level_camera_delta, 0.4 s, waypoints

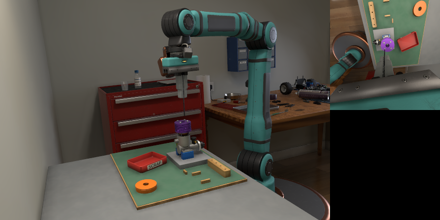R 47 138 907, 0 100 0, -89 0 -45, 2. Camera 372, -2 20 98, 100 8 0

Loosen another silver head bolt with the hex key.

R504500502500603499498
